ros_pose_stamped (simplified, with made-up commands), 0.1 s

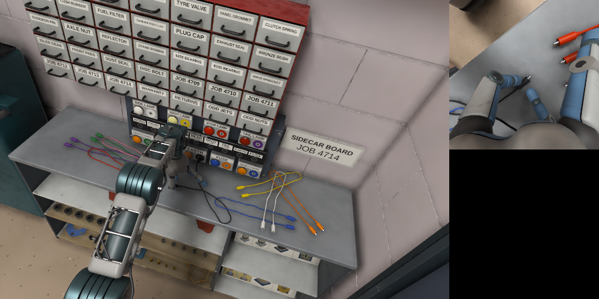R 742 60 728, 0 0 -100, 97 25 0, 21, tips 0 -20 157, 124 0 138, 0 20 157, -124 0 138. Base. Camera 87 -231 1644, 70 12 -70, 31 -94 14
pose: {position: {x: 0.7424, y: 0.0604, z: 0.7281}, orientation: {x: 0.612, y: 0.791, z: -0.002, w: 0.000}}
gripper: {position: 0.0206}
thumb: {thumb_x: 0.0000, thumb_y: -0.0198, thumb_z: 0.1572}
index: {index_x: 0.1240, index_y: 0.0000, index_z: 0.1382}
middle: {middle_x: 0.0000, middle_y: 0.0198, middle_z: 0.1573}
ring: {ring_x: -0.1240, ring_y: 0.0000, ring_z: 0.1381}
base: {forward: 0.0000, left: 0.0000, turn_left: 0.000}

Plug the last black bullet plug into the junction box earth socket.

pose: {position: {x: 0.7425, y: 0.0604, z: 0.7190}, orientation: {x: 0.608, y: 0.794, z: 0.001, w: 0.003}}
gripper: {position: 0.0208}
thumb: {thumb_x: 0.0000, thumb_y: -0.0193, thumb_z: 0.1568}
index: {index_x: 0.1239, index_y: 0.0000, index_z: 0.1375}
middle: {middle_x: 0.0000, middle_y: 0.0199, middle_z: 0.1574}
ring: {ring_x: -0.1236, ring_y: 0.0000, ring_z: 0.1384}
